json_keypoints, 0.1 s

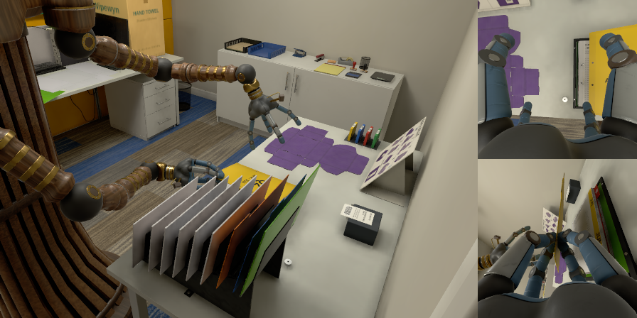R 579 346 137, 96 27 0, -15 53 -84, 1, tips 0 -10 178, 11 0 178, 1 10 178, -10 -1 178. L 721 609 238, 54 0 -84, 44 -85 28, 195, tips 0 110 179, 110 0 179, 0 -110 179, -110 0 179. Base. Camera 988 -654 896, -27 81 -53, 93 35 6
{"right": {"points": [463.4, 313.3, 136.7, 580.4, 340.4, 145.5, 577.3, 351.4, 128.2], "thumb": [0.0, -10.3, 178.4], "index": [11.2, -0.1, 177.7], "middle": [0.8, 10.0, 178.5], "ring": [-10.3, -0.5, 178.1]}, "left": {"points": [656.6, 608.4, 339.6, 768.5, 516.7, 268.3, 673.7, 700.7, 208.5], "thumb": [0.0, 109.5, 178.9], "index": [109.8, 0.0, 178.8], "middle": [0.0, -109.8, 178.8], "ring": [-109.8, 0.0, 178.8]}, "base": [0.0, 0.0, 0.000]}

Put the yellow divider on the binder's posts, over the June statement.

{"right": {"points": [466.9, 327.4, 126.3, 583.9, 354.7, 135.2, 580.9, 365.3, 118.5], "thumb": [1.0, 14.7, 160.5], "index": [-20.8, -5.1, 153.7], "middle": [-4.1, -22.0, 154.5], "ring": [22.8, -0.1, 152.9]}, "left": {"points": [656.6, 608.2, 339.7, 768.4, 516.5, 268.5, 673.8, 700.5, 208.6], "thumb": [0.0, 109.8, 178.8], "index": [109.9, 0.0, 178.8], "middle": [0.0, -109.9, 178.8], "ring": [-109.9, 0.0, 178.8]}}
